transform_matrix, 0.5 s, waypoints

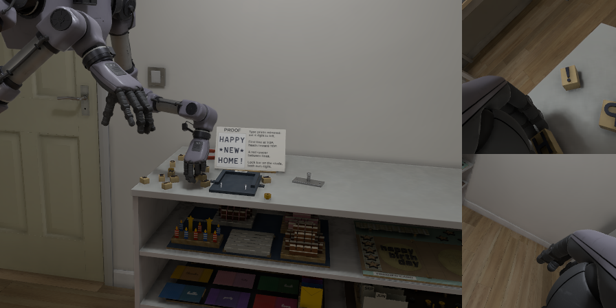R 430 -247 345, 0 0 -100, 100 0 0, 96, tips 15 -12 123, 26 105 124, 5 106 125, -16 106 122, -40 102 103. L 277 333 36, -3 23 -97, -10 97 23, 28, tips 15 -25 124, 22 -68 126, 5 -67 125, -11 -40 62, -27 -38 56. Base. Camera 1063 -1073 558, -40 88 -26, 90 42 4
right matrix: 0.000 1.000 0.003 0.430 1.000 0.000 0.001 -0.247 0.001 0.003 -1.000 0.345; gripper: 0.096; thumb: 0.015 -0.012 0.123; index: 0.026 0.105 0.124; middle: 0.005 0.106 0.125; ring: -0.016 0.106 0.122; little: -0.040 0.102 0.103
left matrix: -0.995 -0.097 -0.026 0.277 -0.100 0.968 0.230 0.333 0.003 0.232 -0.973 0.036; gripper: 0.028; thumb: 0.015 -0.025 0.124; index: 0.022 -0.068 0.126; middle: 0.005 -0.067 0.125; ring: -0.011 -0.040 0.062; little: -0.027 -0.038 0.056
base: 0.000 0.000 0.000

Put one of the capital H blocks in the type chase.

left matrix: -0.989 -0.142 -0.038 0.342 -0.147 0.962 0.229 0.402 0.004 0.232 -0.973 0.069; gripper: 0.013; thumb: 0.016 -0.032 0.122; index: 0.022 -0.063 0.125; middle: 0.005 -0.063 0.124; ring: -0.011 -0.041 0.056; little: -0.027 -0.038 0.054
